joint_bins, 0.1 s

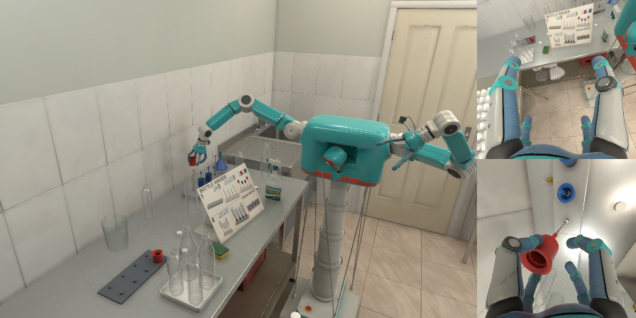R joints 11 117 -61 78 115 -44 -73, 214 -817 245, 2 -31 -95, 71 67 -20, 51, tips 0 -36 123, 29 0 122, 0 29 122, -38 0 123. L joints 73 62 -21 88 -60 96 -92, 456 226 577, 7 -74 -67, -86 -39 34, 126, tips 0 73 123, 73 0 123, 0 -73 123, -73 0 123. Torso joints 609. Base. Camera 1761 237 1041, -83 -41 -39, -45 89 1

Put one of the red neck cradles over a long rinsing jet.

128 126 128 126 128 128 127 105 128 128 128 128 128 128 128 128 128 127 128 128 128 128 128 128 128 128 128 255 128 128 128 128 128 128 128 128 128 128 128 128 128 128 128 128
